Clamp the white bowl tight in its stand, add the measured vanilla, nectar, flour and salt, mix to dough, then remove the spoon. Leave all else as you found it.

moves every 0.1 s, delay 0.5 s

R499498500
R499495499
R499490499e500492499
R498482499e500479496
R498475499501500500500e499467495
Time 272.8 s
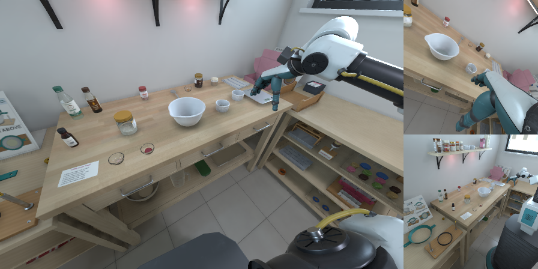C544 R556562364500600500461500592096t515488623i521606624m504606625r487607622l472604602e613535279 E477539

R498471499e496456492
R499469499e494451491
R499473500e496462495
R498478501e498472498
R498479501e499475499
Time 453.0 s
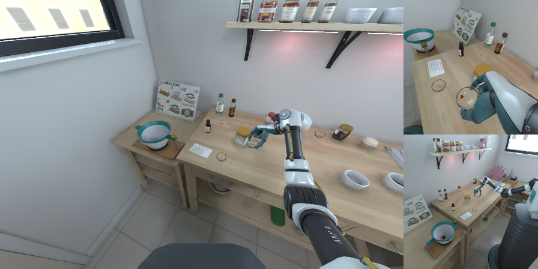C542 R564629376455586476471511595034t515514624i515580625m507545562r490543556l478541551e574608291 E500541

R495526492
R498519498500499501500
R499514499t502513499
R499508500
R499506499
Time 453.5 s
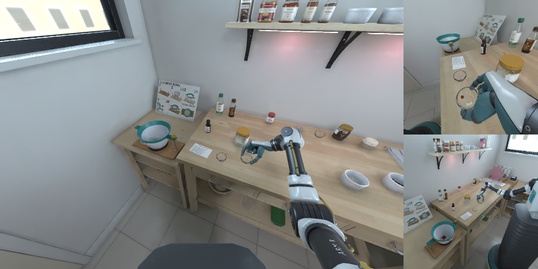C542 R556644363446577465448502585034t515514624i515580625m507545562r490543556l478541551e577614283 E500541

hold
hold
hold
hold
hold
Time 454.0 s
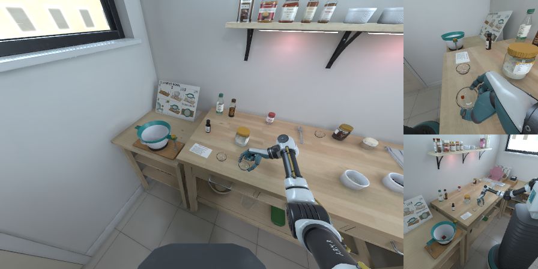C542 R555654362445575464445500583034t516514624i515580625m507545562r490543556l478541551e575615283 E500541

R498499499
hold
hold
hold
hold
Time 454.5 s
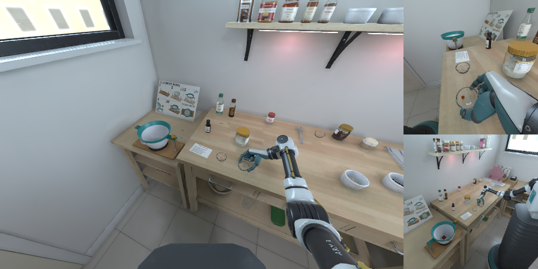C542 R555655362445575464445500583034t517514624i515580625m507545562r490543556l478541551e574615284 E500541

Rt499513499
hold
hold
Rt499510499i500490499
Rt500504500i500496500
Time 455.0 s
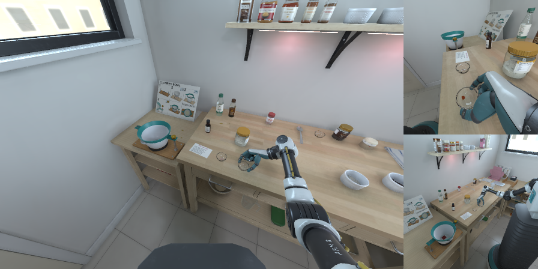C542 R555655362445575464445500583034t517514624i515580625m507545562r490543556l478541551e574615284 E500541

Rt500499500i500501500
Rt500497500i500503500
Rt500495500i500505500
Rt499485500i500515500m500499505r500499502l501498502
Rt499477498i500522498m500499506r500498506l500498505
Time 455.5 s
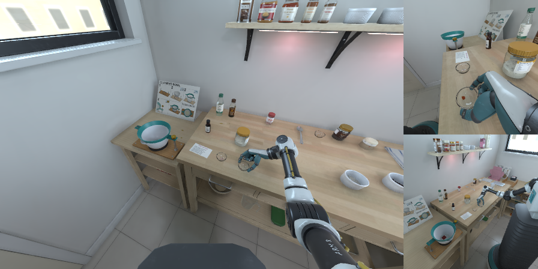C542 R555655362445575464445500583034t516513625i515580625m507545562r490543556l478541551e574615284 E500541

Rt499482498m500500506r500498504l500498505
Rm500500506r500497504
Rm500499505r500498503
Rm500499504r500499503l501500502
hold
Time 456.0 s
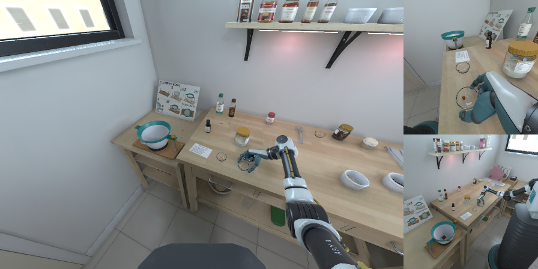C542 R555655362445575464445500583046t516506625i515588626m507545564r490543556l479541551e574615283 E500541

Rr500500502
Rl500500502
Rr500501501
Rr500501501
hold
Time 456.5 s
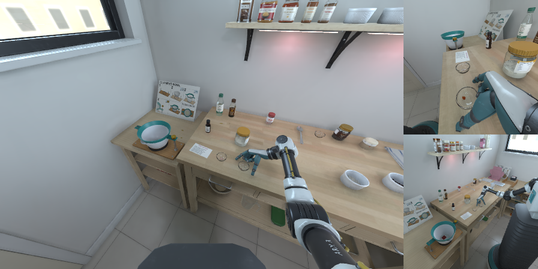C542 R555655362445575464445500583072t515488623i515605624m507543573r490539563l478539557e574615283 E500541

hold
hold
hold
hold
hold
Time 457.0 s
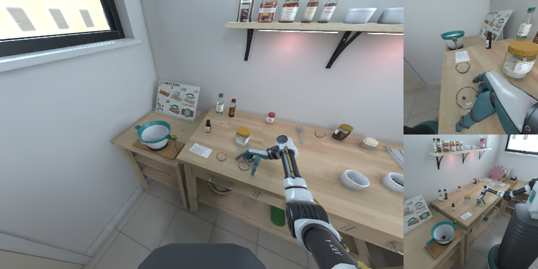C542 R555655362445575464445500583071t515488623i515605624m507543574r490540565l479539559e574615283 E500541

R500498499
R504492502
R510484505
R519477505497504498500
R526475503493508497500
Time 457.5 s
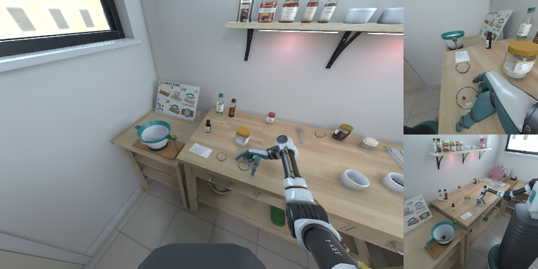C542 R555655362445575464445500583071t515488623i515605624m507543574r490540566l479539560e574615283 E500541

R528481498490511496500
R526490493489513495500
R524495490488514494500
R523496489488515494500
R522496490488515495500
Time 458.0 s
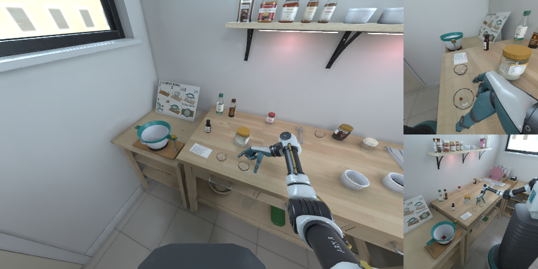C542 R559650364445575464446501584071t515488623i515605624m507543574r490540566l479539560e576612285 E500541

R523496489488515495500
R524496489488515495500
R524496488489516494500
R525496488490516494500
R525496488490516494500
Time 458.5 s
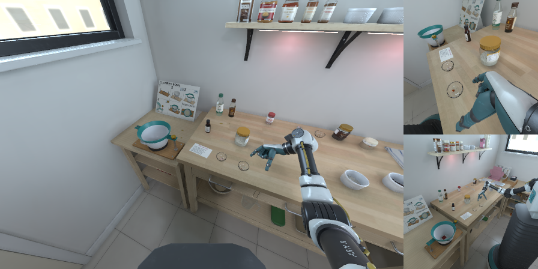C542 R573645361443573462468523592071t515488623i515605624m507543574r490540566l479539560e584611281 E500541

R525496488491516494500
R525495489492517494500
R525495488492517494500
R526495488492517494500
R526496488493517493500
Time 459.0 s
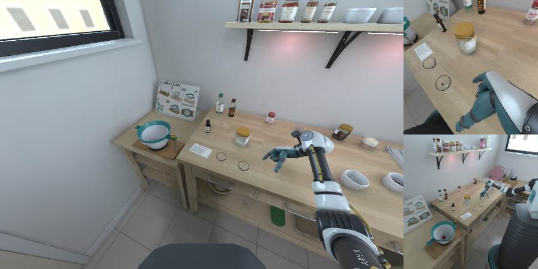C542 R586644356439571465497542590071t515488623i515605624m507543574r490540566l479539560e591610275 E500541

R526495488493517493500
R525495488493517493500
R526495488494518493500
R526496488495518493500
R526495488495517493500
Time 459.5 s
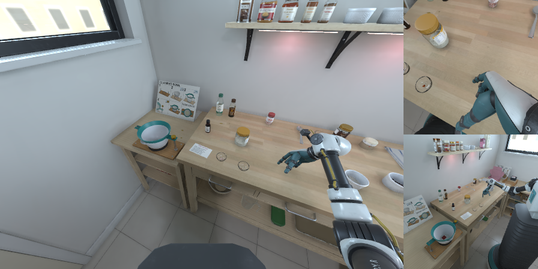C542 R599643351437573472528554579071t515488623i515605624m507543574r490540566l479539560e598608269 E500541

R526495488495517493500
R526495488496518493500
R526495488497518492500
R527494488498518491500
R527495488499518492500
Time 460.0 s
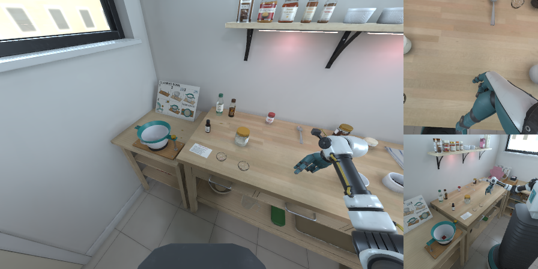C542 R613642346439578484557557560071t515488623i515605624m507543574r490540566l479539560e604605262 E500541

R527495488500518492500
R527495489500518491500
R526495489501518490500
R526495489501518490500
R526495489502517490500
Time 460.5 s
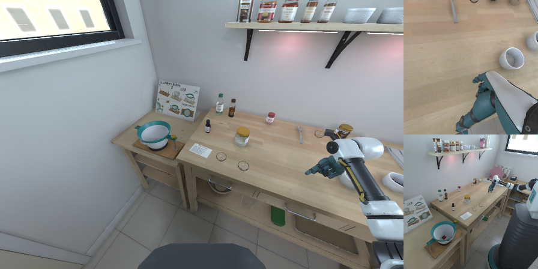C542 R628640341447585497579551535071t515488623i515605624m507543574r490540566l479539560e609601256 E500541

R525495490503517490500
R525495490503516490500
R524495490504516490500
R524495490505516490500
R523495491506516489500
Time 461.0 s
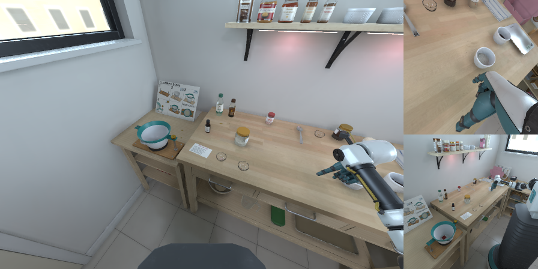C542 R642639337462592513593537507071t515488623i515605624m507543574r490540566l479539560e613596250 E500541

R523496491506516489500
R523496492507516489500
R522496492507515489500
R521496492508514488500
R519497493508513488500
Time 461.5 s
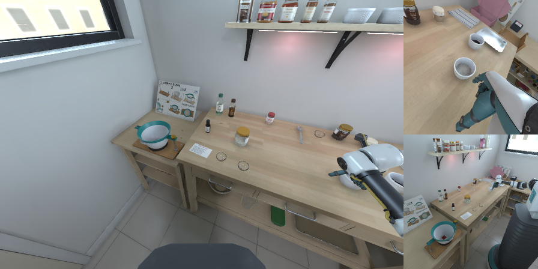C542 R657637333484595527596521481071t515488623i515605624m507543574r490540566l479539560e616592245 E500541

R517497494508512490500
R514497496507510491500
R510497497505507493500
R505498498503504496500
R502497499501502498500
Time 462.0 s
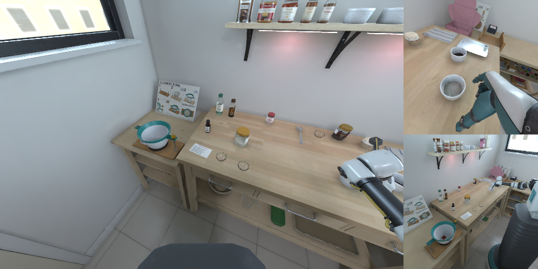C542 R670636329512591539590507457071t515488623i515605624m507543574r490540566l479539560e616594243 E500541

R500498499
hold
hold
hold
hold
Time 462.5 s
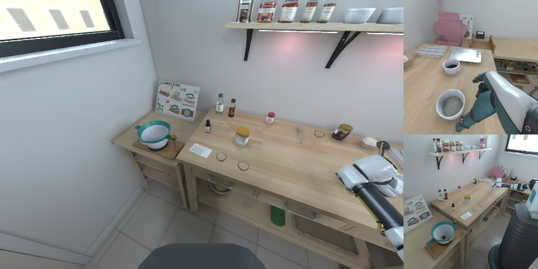C542 R678635328530584546583501445071t515488623i515605624m507543574r490540566l479539560e613598243 E500541

hold
R498498500
hold
hold
R499498500
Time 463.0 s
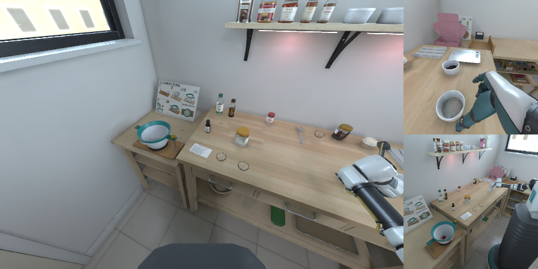C542 R678635328531584545583500444071t515488623i515605624m507543574r490540566l479539560e613598244 E500541

hold
hold
hold
hold
hold
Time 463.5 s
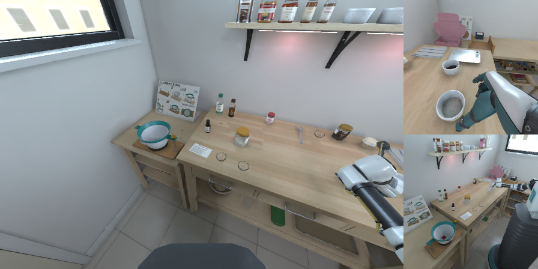C542 R678635328531584545583500444071t515488623i515605624m507543574r490540566l479539560e613598244 E500541

hold
hold
hold
hold
hold
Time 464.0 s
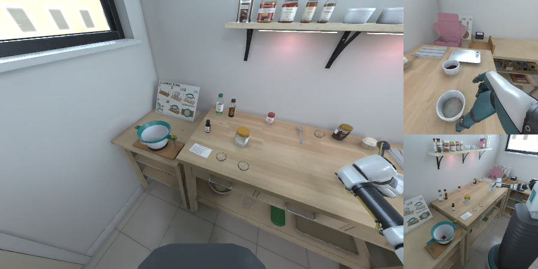C542 R678635328531584545583500444071t515488623i515605624m507543574r490540566l479539560e613598244 E500541

hold
hold
hold
hold
hold
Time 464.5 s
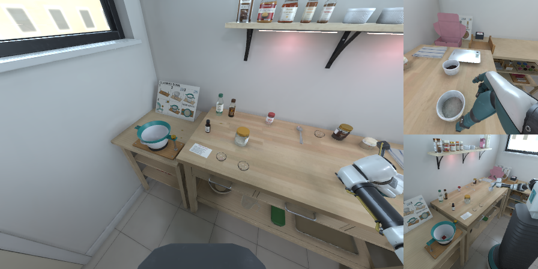C542 R678635328531584545583500444071t515488623i515605624m507543574r490540566l479539560e613598244 E500541

hold
hold
hold
hold
hold
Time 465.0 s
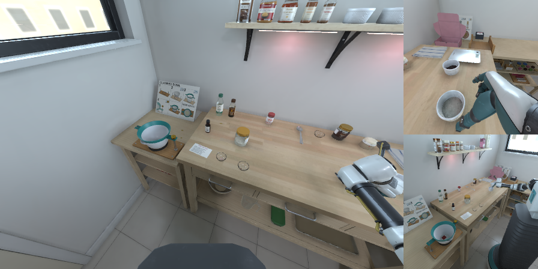C542 R678635328531584545583500444071t515488623i515605624m507543574r490540566l479539560e613598244 E500541

hold
hold
hold
R501503507
R504509515
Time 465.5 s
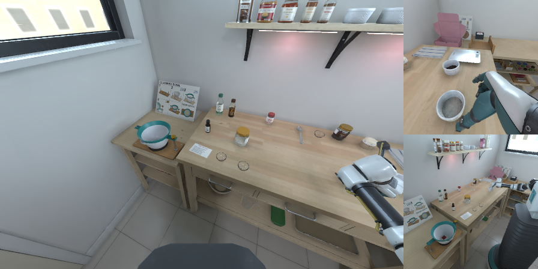C542 R678635328531584545583500444071t515488623i515605624m507543574r490540566l479539560e613598244 E500541

R506518521
R508523523
R508524520
R506521514
R504514508
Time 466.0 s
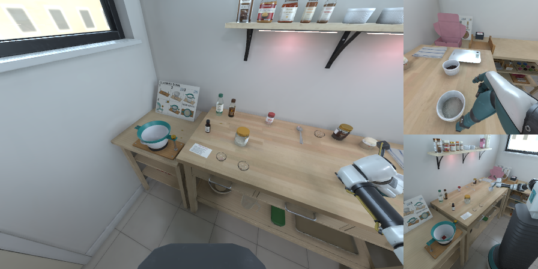C542 R678635329531584545583500444071t515488623i515605624m507543574r490540566l479539560e612600246 E500541

R503508504
R501502501
hold
hold
hold
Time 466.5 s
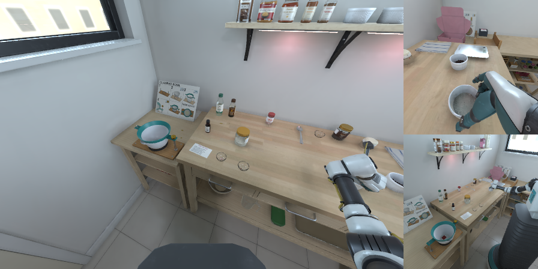C542 R682646338530584545583500444071t515488623i515605624m507543574r490540566l479539560e600608263 E500541

hold
hold
R499498498
hold
hold
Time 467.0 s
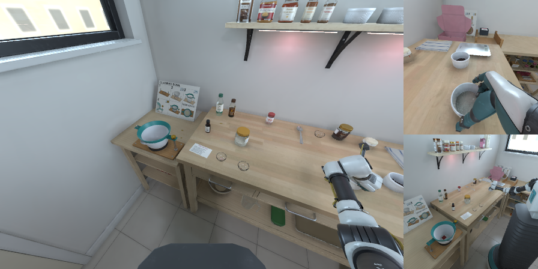C542 R683649340531584545583500444071t515488623i515605624m507543574r490540566l479539560e598608267 E500541

hold
hold
Rt500505501i500489502
hold
Rt500507501i500491501
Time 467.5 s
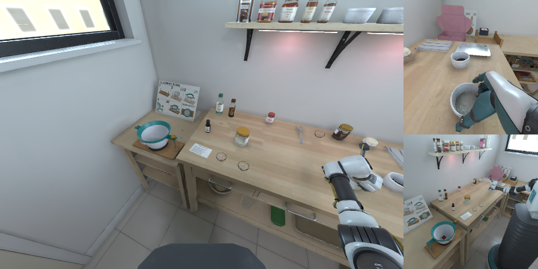C542 R684649340531584545583500444071t515488623i515605624m507543574r490540566l479539560e598608267 E500541

Rt500507500i500499500
Rt500503501i500498501
R498497499t501516503i501483502m500500498r500500499l500501499
Rt501529502i502467499m500500497r500500497l501500497
Rt502539499i503460496m500500497l501500497
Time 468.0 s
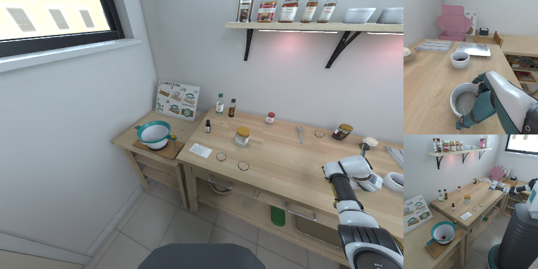C542 R684649340531584545583500444063t515492624i515597625m507543574r490540566l479539560e599608267 E500541

Rm500500497r500500497l501501497
Rt501539499m500500497r500500497l501500497
Rm500500497r500500497l500500498
Rt502538499m500500497r500500497l500500498
hold
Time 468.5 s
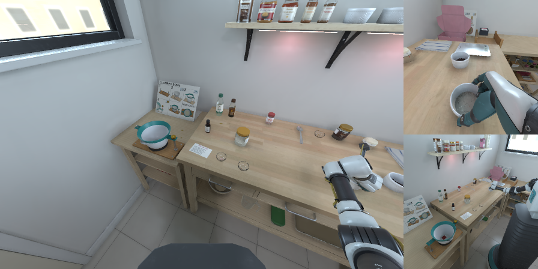C542 R683649340531584545583500444058t515496625i515594626m507543572r490540564l479539558e599608267 E500541

Rm500500497r500501498l500501498
hold
hold
R498487499m500501498r499501499l500501499
R497476500
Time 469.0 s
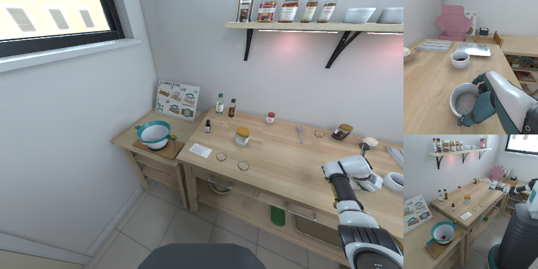C542 R683649340531584545583500444057t514496625i516593626m507543567r491540560l479539554e598608267 E500541

R492466504500496500500
R484463509500492500500t503538499m500501499r500501499l500501499
R475465517500487500500
R467470524500483500500
R463475527500480500500
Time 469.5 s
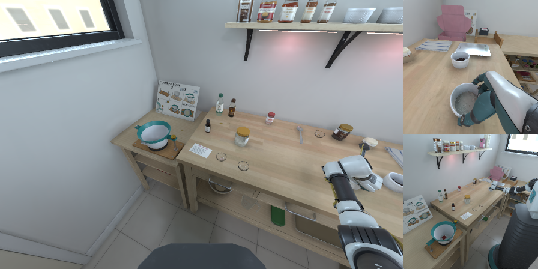C542 R683648340531584545583500444057t515496625i516593626m507544564r490541558l479541552e599608266 E500541

R463477528501480500500
R464477528501480500500
R463477528500480500500
R463476528500479500500
R463477527500480500500
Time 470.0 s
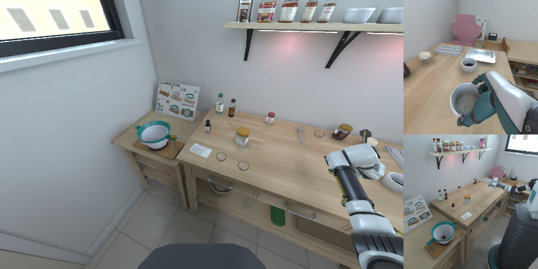C542 R674633347523584550591500458058t515496625i516593626m507545562r490542556l478542551e602606262 E500541

R464477527501481500500
R466479525500482500500
R472482521500484500500
R477484517500487500500
R484489511501492501500
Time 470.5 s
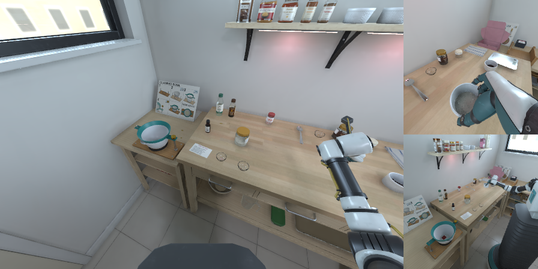C542 R655622361504584554600500493058t515496625i516593626m507545562r490542556l478542551e601607263 E500541

R490492506501495501500t504538499i502462496r500501499
R495495502
R497497500500499500500
hold
Rt501538499
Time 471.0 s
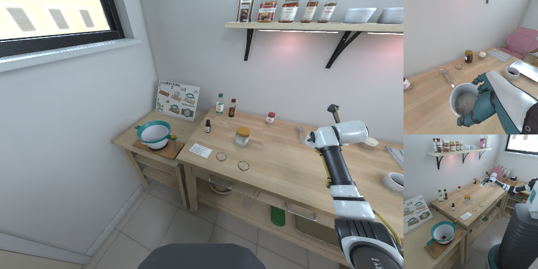C542 R639613373488584553598499522058t515496625i516593626m507545562r490542556l478542551e597607271 E500541

hold
B500501503
B502505512
Rt500538499 B504510525
B505515537
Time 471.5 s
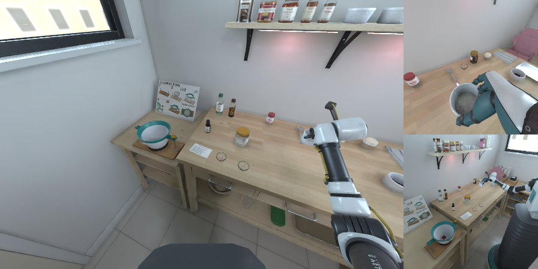C542 R636612375485584553596500527058t517496625i515593626m507545562r490543556l478542551e596607272 E500541

B506520549
B508524558
B509527566
B509529572
B509530576
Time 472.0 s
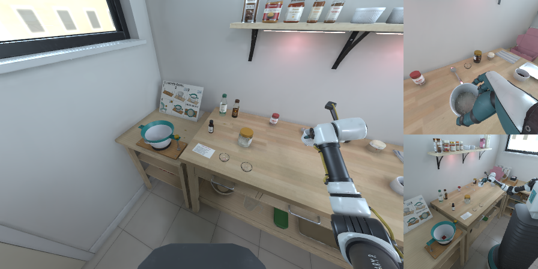C542 R636612375485583553596500527058t517496625i514593626m507545562r490543556l478542551e595607273 E500541

B509531576
B509530573
B509528570
Rt500538499 B508525564
B507522555
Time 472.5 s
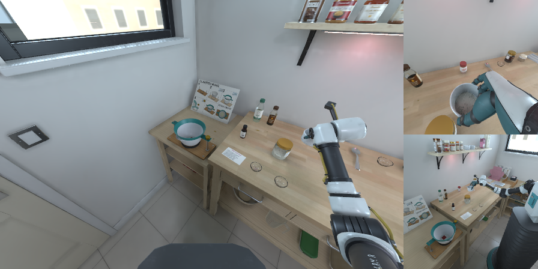C542 R636612375485584553596500527058t516496625i514593626m507545562r490543556l478542551e596607272 E500541

B506519546
B504514534
B503508521
B501503509
hold
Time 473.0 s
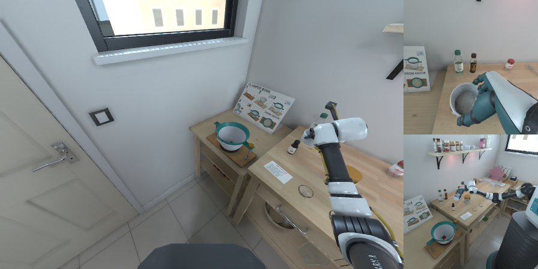C542 R637612375485584553596500526058t516496625i515593626m507545562r490543556l478542551e597606271 E500541

hold
hold
R496496500
hold
hold
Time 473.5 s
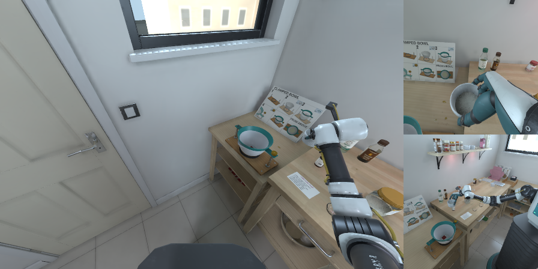C542 R637612375486584553596500526058t515496625i515593626m507545562r490543556l478542551e598606271 E500541

hold
hold
R491500504500496500500
R481503510500491500500
R470506517500485500500
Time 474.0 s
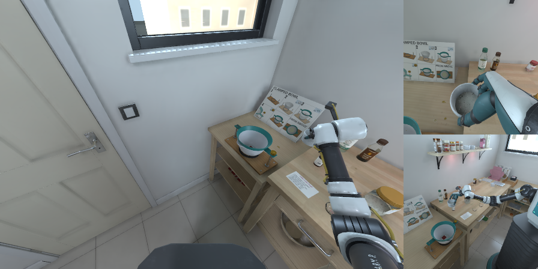C542 R636612375485584553596500526058t514496625i515593626m507545562r490543556l478542551e596606272 E500541

R465507522500482500500
R461508524501480500500
R460509524501479500500
R461509524500479500500
R462509524500480500500
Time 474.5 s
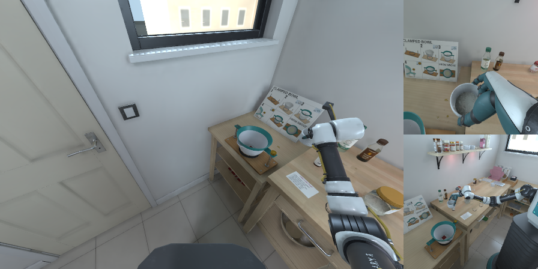C542 R633613377482584552595500532058t514496625i515593626m507545562r490543556l478542551e595607274 E500541

R461509524501480500500
R461509524501480500500
R461508524500480500500
R461508524500480499500
R464508523500481497500
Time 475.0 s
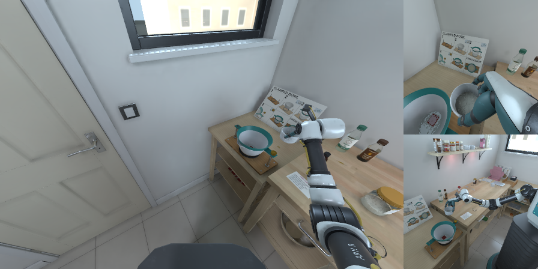C542 R614618389466584543578500562058t514496625i515593626m507545562r490543556l478542551e586609281 E500541

R469506519498482495500t503538500
R480503513496486490500
R491500506495489486500
R498499501495491483500
R500498500495492482500
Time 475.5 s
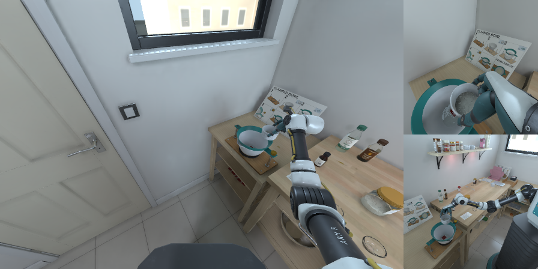C542 R594624401453584528551500586058t514496625i515593626m507545562r490543556l478542551e576605293 E500541

R500499500495493481500
R499499501495493481500
R499499502496493481500
R499500501496493481500
R498500501497493481500
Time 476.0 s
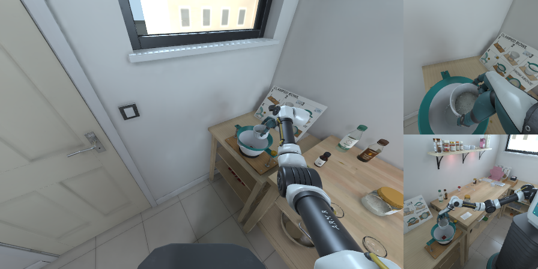C542 R586628407464593511529499596058t515496625i515593626m507545562r490543556l478542551e568595303 E500541

R497501501497493481500
R496501501498493481500
R495501501499493481500
R495500500499493481500
R494498500499493481500t500538499
